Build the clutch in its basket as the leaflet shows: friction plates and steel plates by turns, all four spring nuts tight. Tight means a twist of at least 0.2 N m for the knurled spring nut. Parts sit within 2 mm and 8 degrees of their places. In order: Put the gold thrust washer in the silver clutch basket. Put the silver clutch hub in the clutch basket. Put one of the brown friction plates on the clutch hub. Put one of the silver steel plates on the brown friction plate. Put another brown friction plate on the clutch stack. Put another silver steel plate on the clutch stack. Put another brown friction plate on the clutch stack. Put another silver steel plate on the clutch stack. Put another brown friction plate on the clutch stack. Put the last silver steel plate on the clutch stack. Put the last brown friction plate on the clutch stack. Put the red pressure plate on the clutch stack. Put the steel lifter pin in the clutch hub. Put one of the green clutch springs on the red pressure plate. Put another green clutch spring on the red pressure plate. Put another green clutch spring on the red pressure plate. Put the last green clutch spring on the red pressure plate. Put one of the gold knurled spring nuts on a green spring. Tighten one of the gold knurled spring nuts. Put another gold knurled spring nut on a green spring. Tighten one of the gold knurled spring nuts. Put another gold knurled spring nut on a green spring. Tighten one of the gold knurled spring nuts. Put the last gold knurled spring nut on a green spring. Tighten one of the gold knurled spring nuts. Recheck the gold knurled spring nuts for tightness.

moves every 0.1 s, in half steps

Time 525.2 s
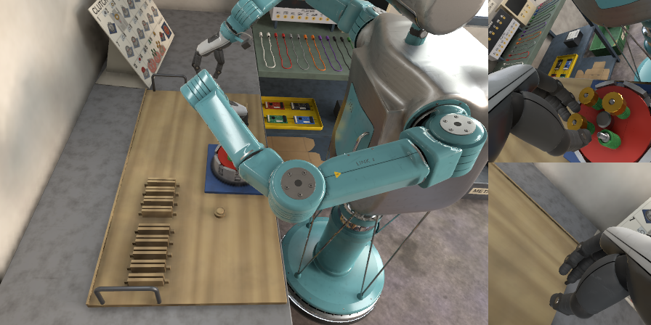C546 R485646485500600500400500496026t515526625i524568625m506567625e555590543 L505648412499600501444500417025t518473624i524433625m506434625e533613341

Lt498500500m500499501
hold
L500500500500478500500t499500500
L500500500500444500500
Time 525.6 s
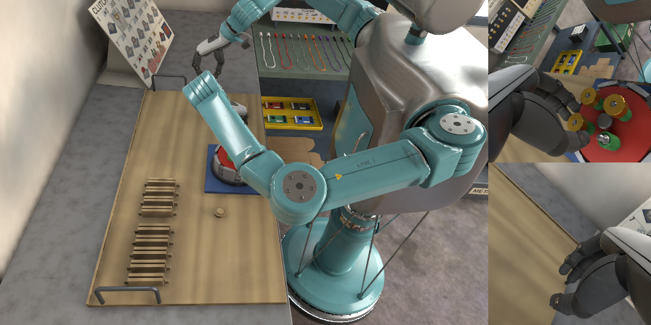C546 R485646485500600500400500496026t515526625i524568625m506567625e555590543 L505648413499600500454500411026t516474624i524433625m506433625e533613339

L499500498500420500500e524502434
L500500500501414502500
L500500500503414500500
L501500502503414500500
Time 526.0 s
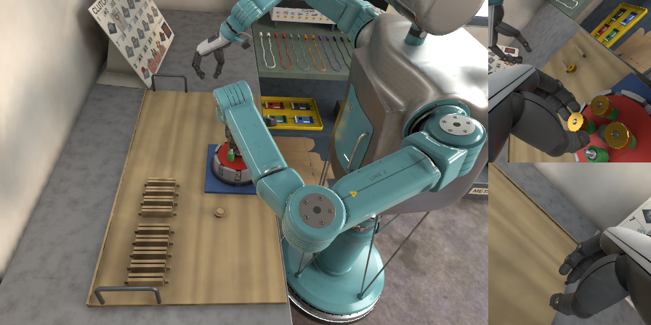C546 R485646485500600500400500496026t515526625i524568625m506567625e555590543 L505648412498600500515500401026t515474624i524433625m506433625e538613327

L503500500502412499500
L502498499503412497500
L500498500504436499500
L498500501503470500500
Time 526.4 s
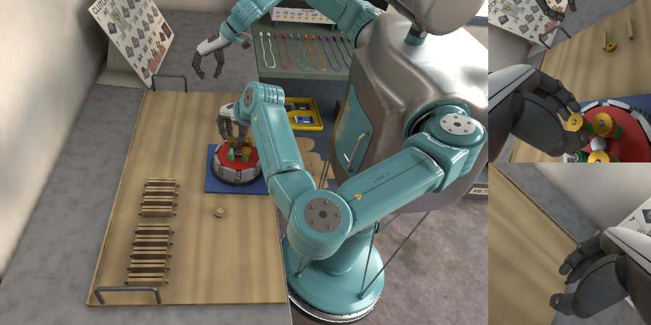C546 R485646485500600500400500496026t515526625i524568625m506567625e555590543 L505648412499600501563502422026t515474624i524433625m506433625e540612324

hold
Lm500501500
Lt500495500i500504500m500505500
hold
Li500504500m500505500
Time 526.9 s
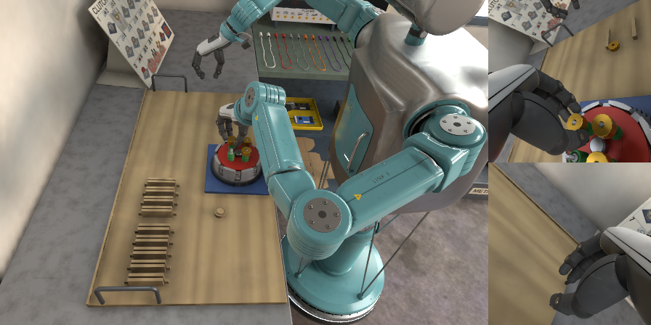C546 R485646485500600500400500496026t515526625i524568625m506567625e555590543 L505648412499600501564501423020t515472625i524435625m506437626e540612324

Lt500501500i500504500m500501500
Li500504500
Lt500498499i499500500m500502499
Lt501484496i499504498m500508497
Lt502473491i498510496m500513494
Lt503467487i498515495m499516493
Li498514495
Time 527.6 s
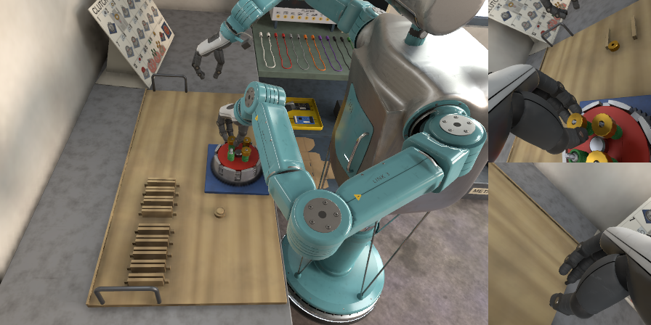C546 R485646484500600500400500496026t515526625i524568625m506567625e555590543 L505648412499600501564501423016t516469624i524438625m506439625e540612324

L500500500498522501500i498514495
L500500500498556501500m500515493
L500500500499580498500
L500500500499586498500
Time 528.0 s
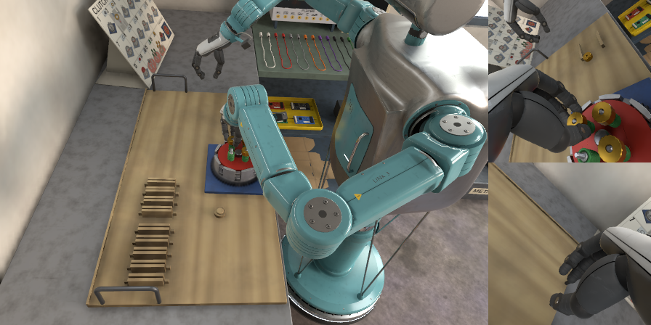C546 R485646484500600500400500496026t515526625i524568625m506567625e555590543 L505648412499600500526500403014t522468624i524437625m505441625e540612324

L500500503498588501500t497471487i497516494
L501500502498588501500t493472488m501512494
L504500502500590500500t489472488
L504500502500590500500
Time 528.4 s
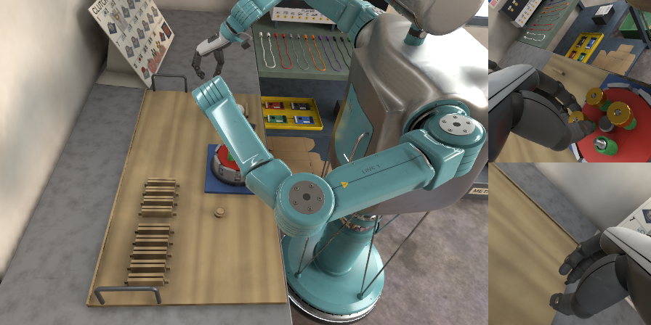C546 R485646485500600500400500496026t515526625i524568625m506567625e555590543 L504648413499600501463500407012t526467624i524436625m505443624e535613333

L506500501498568501500t487472487i497518493m501509495
L504498499498532501500
hold
Lt485472487
L502500499500500500500
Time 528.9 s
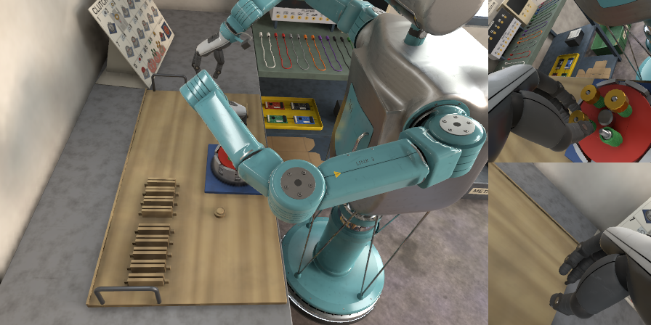C546 R485646485500600500400500496026t515526625i524568625m506567625e555590543 L505648413499600501444500417012t525467624i523436625m506443624e533612340

Lt484472487m500508496
hold
Lt483471487
hold
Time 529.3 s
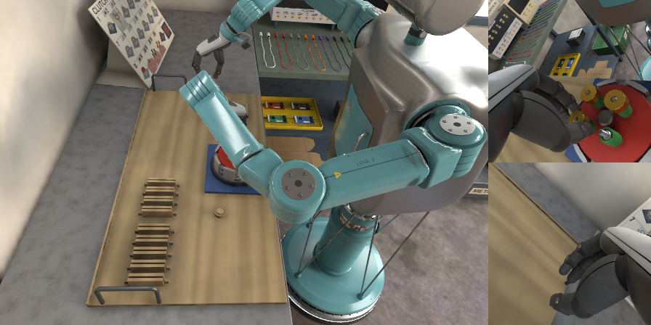C546 R485646485500600500400500496026t515526625i524568625m506567625e555590543 L504648413499600502445501417013t524468624i523436625m506443624e533613340

L500500500500500500500
hold
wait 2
Lt492480492i499512496m500506497
Lt497495499i500503500m500501500
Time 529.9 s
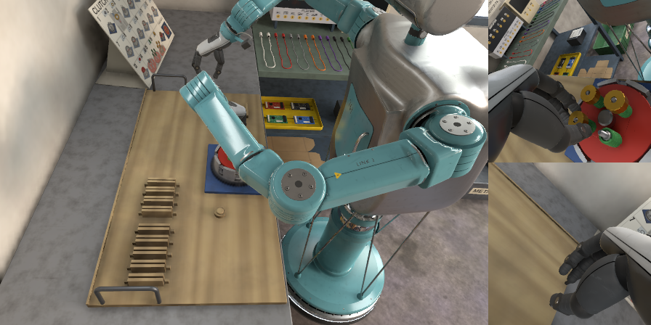C546 R485646485500600500400500496026t515526625i524568625m506567625e555590543 L504648413499600502446501416014t522468624i523436625m506442625e533613340

Lt500501500i500499500m500499500
Lt499501500i499499500m500498500
Lt498502500i499498500m500498500
Lt498502500i500498500m500497500
Lt499503500i500496500m500496500
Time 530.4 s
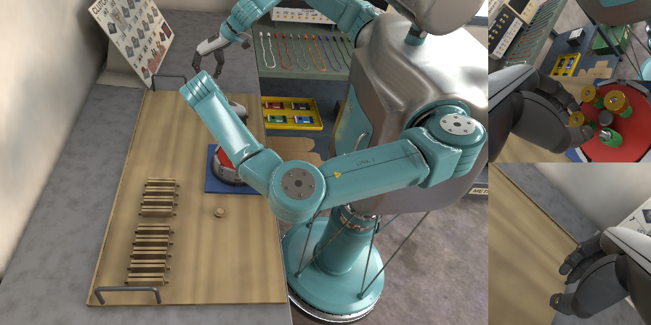C546 R485646485500600500400500496026t515526625i524568625m506567625e555590543 L504648413499600502445501416019t523471624i523434626m505440625e533613340

Lt499503500i500498500m500496500
Li500500499
Lt499501500i500502500m500497500
Lt496500500m501497500
Lt495499500i501501500
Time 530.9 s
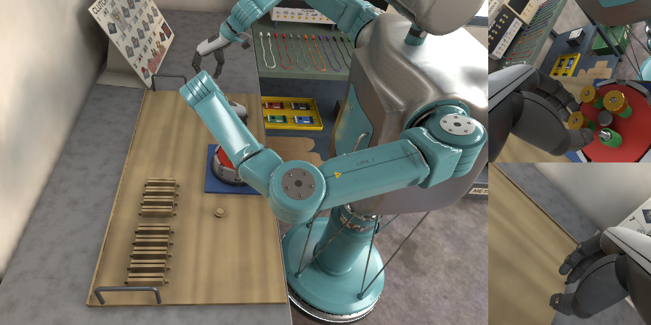C546 R485646485500600500400500496026t515526625i524568625m506567625e555590543 L505648413499600502445501417026t520474624i523433626m506434625e533613340

hold
Lt497499500
Lt498500500
Ri500500501
Rt500494501i500507502m499495497
Rt500482502i497520503m499482483
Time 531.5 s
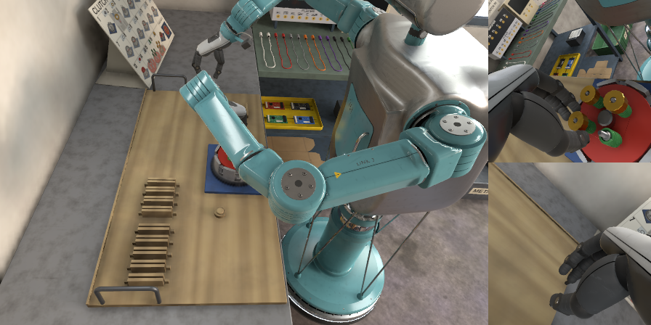C546 R485646485500600500400500496027t515525625i524569626m506566625e555590543 L504648413499600502445501417025t515473624i524433625m506433625e533613340

Rt500469500i495530500m499476463
Rt501471498i495529497m500483460
Rt500478497i494518496m500497471
Rm501500485
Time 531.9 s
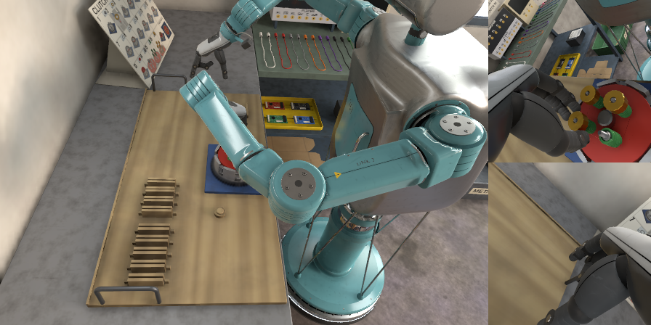C546 R485646485500600500400500496065t515493624i518603625m505543581e555590543 L504648413499600502445501417025t515473624i524433625m506433625e533613340

Rm501501493
hold
R502500499t501503501i500496501m500500499 L500498500
R506500495500496500500t501509501i500490501 L503494500498496501500
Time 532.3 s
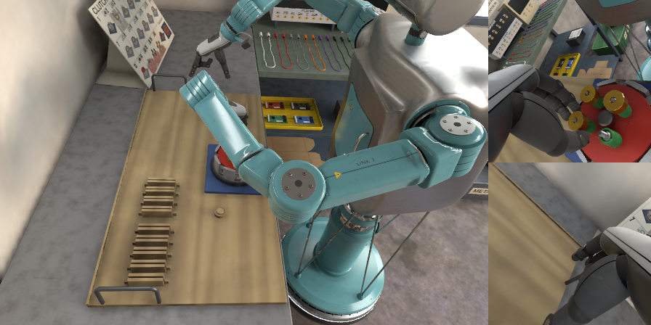C546 R485646484500600500400500496070t515488623i515603625m506544574e555590543 L504648413499600502445501417025t515473624i524433625m506433625e533613340

R513500487500488500500t500514501i500488500 L504488499497490500500
R522500477500480500500t500513500i500491499 L502482496497478500500
R530500471499472498500t500511500i500491500 L499476493500470500500
R535500467499468498500t500512500i500488500 L498472481501466502500
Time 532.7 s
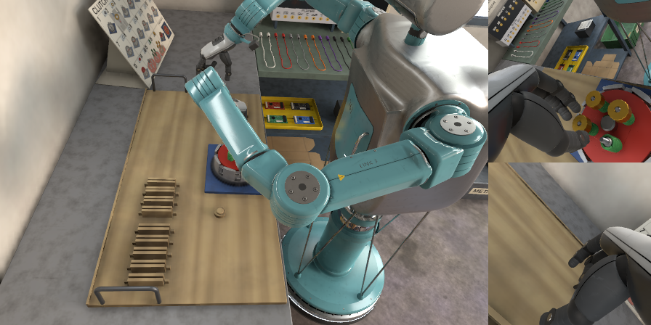C546 R489646480500600500402500482047t515504624i515589625m506544575e557590544 L505644412499600500458499409025t515473624i524433625m506433625e534611337

R537504463500466500500t500514500i500487500 L494472467500464500500
R537514463500464500500t500512500i500489500 L490478449500462500500
R537526463499464498500t500508500i500495500 L488486438500462500500
R537538463499464498500t500502500i500497500 L489492432500462500500e537492434
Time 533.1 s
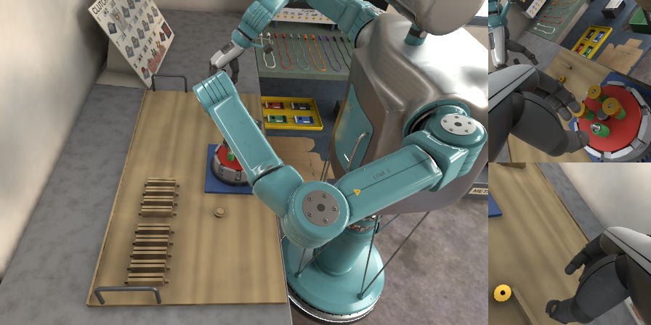C546 R497649472500600500410500457026t515518624i516575626m506544574e558592545 L503640402498600499484499401025t515473624i524433625m506433625e539610325

R537550463500466500500t500502500 L488496430502462499500e540492437
R532554469500470500500t500503499i500494499m500500499 L486500432500462500500e540494442
R526552474499476498500t500499500i500499500m501500500 L486500432500464500500e540496447
R516542485499486498500t500504499i500496499 L486498432500464500500e542494451
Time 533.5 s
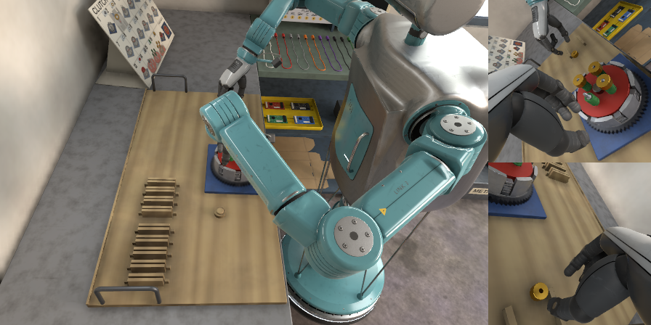C546 R504659465500600500421500438022t515521624i516571625m506544574e556596544 L500639387498600499512500401025t515473624i524433625m506433625e547608312

R508528491500492500500t500500501i500502500 L486498429500462500500
Rm499500500 L488500430500462500500
R502504499m499500500 L488500430500462500500
L486500432500462500500
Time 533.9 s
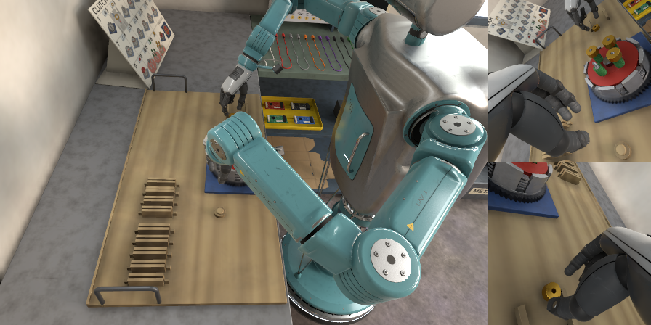C546 R505663464500600500424500436022t515521625i516573625m506543574e555597543 L498639374498600499536500407025t515473624i524433625m506433625e557607303

L486500432500464500500
Rt500500499 L486498432500464500500
L488498430500462500500
L488500430500462500500
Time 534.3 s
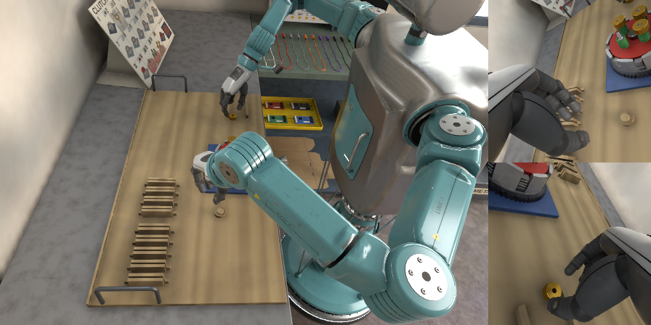C546 R505663464500600500423500436022t515521624i516573625m506543574e555597543 L495639357499600499564500423025t515473624i524433625m506433625e565606297

L486500432500462500500
L486504432499462498500
L486510432499464498500
L489518435500466500500
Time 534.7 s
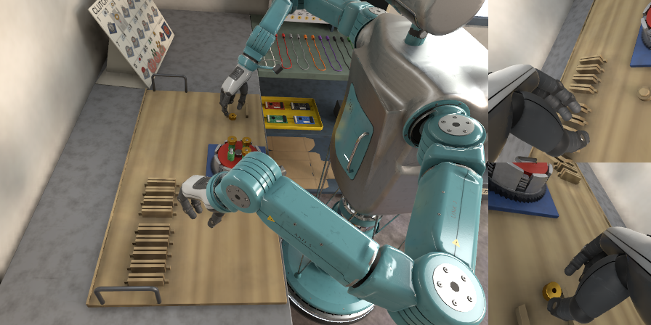C546 R505663464500600500423500436023t515521624i516573625m506543574e555597543 L492640342500600499583499444025t515473624i524433625m506433625e572605293

L489524442498470501500e524492488
L492522458498476501500e521494491
L494514474500484500500
L498508488
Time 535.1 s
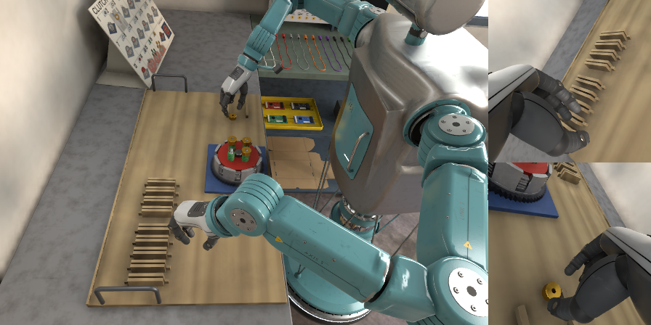C546 R505663464500600500423500436023t515521624i516573625m506543574e555597543 L490644333500600499591500459025t515473624i524433625m506433625e576604291

hold
hold
R500510500
R501522502
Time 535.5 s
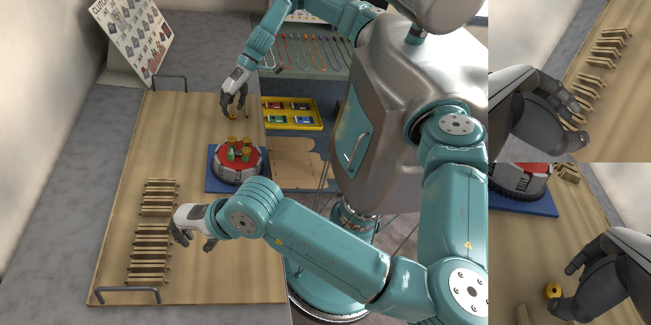C546 R505663464500600500423500436023t515521624i516573625m506543574e555597543 L490644332500600499592499460025t515473624i524433625m506433625e576604291

R501528502
R498524501
R500514500
hold
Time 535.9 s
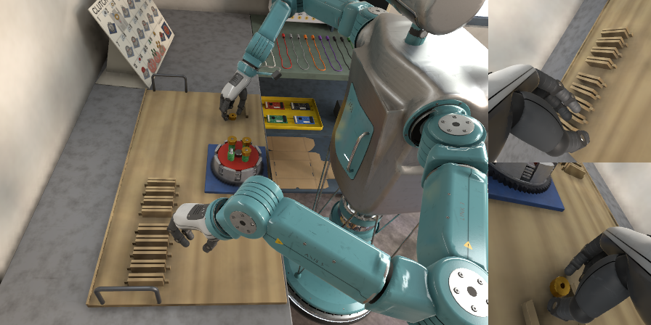C546 R505669464500600500423500436023t515521624i516573625m506543574e555600543 L490644332500600499592499460025t515473624i524433625m506433625e576604291

hold
hold
Rt500504500i500497500
hold
Ri500497500
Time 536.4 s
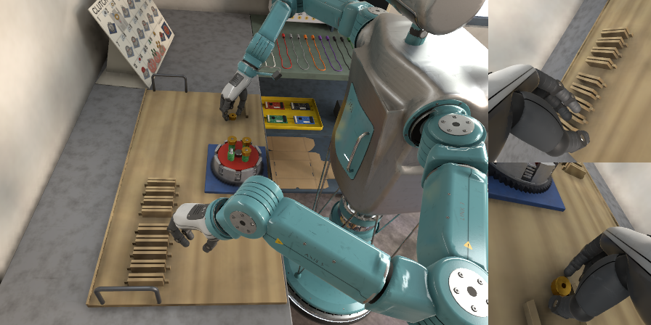C546 R505669464500600500423500436018t515524624i516571625m506543574e555600543 L490644332500600499592499460025t515473624i524433625m506433625e576604291

Rt499503500i499497500
Ri499497500
Rt500503500i500497500
Rt500503500i500496500
Rt500503500i500496500
Rt500503500i500496500
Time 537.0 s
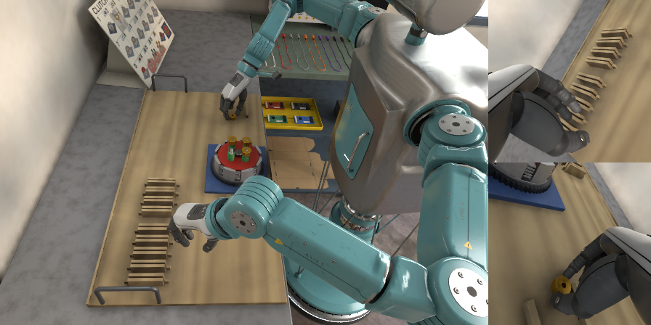C546 R505669464500600500423500436012t515528624i515566625m506543574e555600543 L490644332500600499592499460025t515473624i524433625m506433625e576604291

Rt500503500i500496500
Rt500501500i500498500
Rt501504499i501496499m500500497
hold
Rt500506499i500494499m500500497
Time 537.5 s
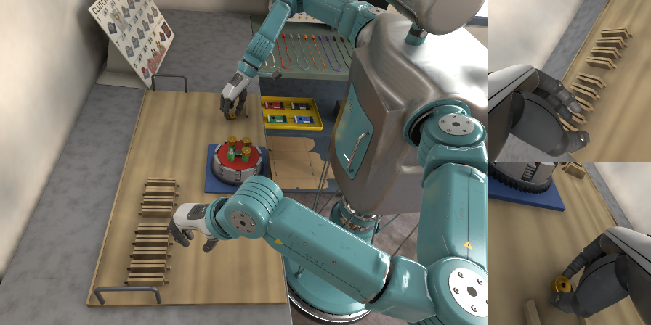C546 R505669464500600500423500436010t515529624i516565625m506544572e555600543 L490644332500600499592499460025t515473624i524433625m506433625e576604291

Rm500500497
Rm500500497
Rm500500497
R499496498t501505499m500500497
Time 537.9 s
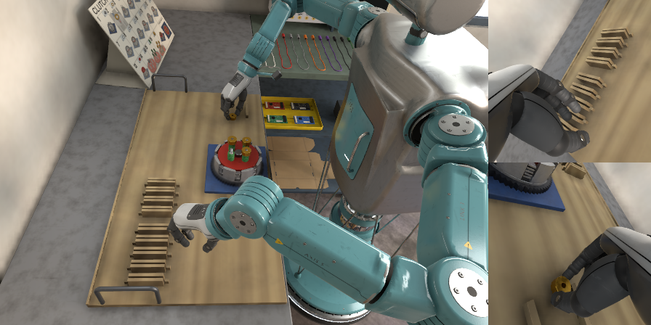C546 R505669464500600500423500436010t515529624i515564626m506544568e555600543 L490644332500600499592499460025t515473624i524433625m506433625e576604291

R499488498
R500472490498498501500e496480498
R500454474
R501438456
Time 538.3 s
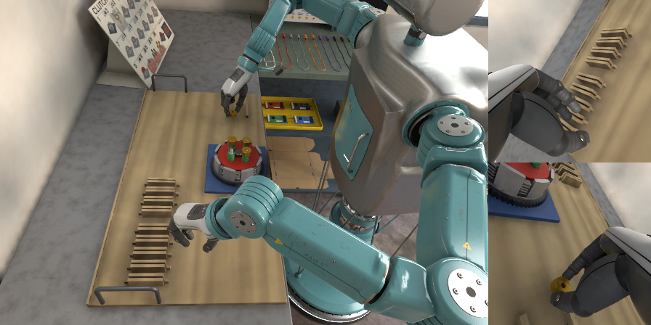C546 R505661461500600499424499435010t515529624i515564626m506544566e553596542 L490644332500600499591499460025t515473624i524433625m506433625e576605291

R500428439502498499500
R500426430
R499426426500498500500
R498430424
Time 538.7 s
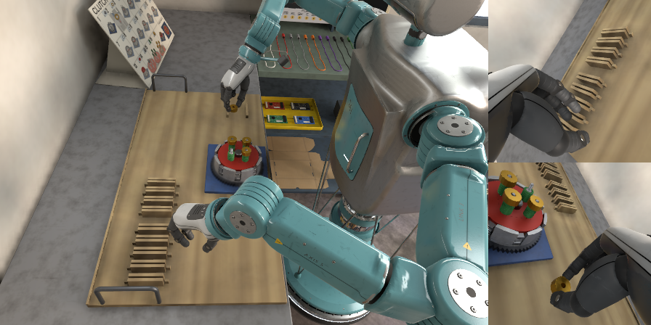C546 R505645446500600500425500434010t515529624i515564626m506544566e545589533 L490644332500600499592499460025t515473624i524433625m506433625e576605291

R499438422500496500500e457456437
R501452415e456462430
R499470406498496501500e456470420
R499486400t499505498e457482414
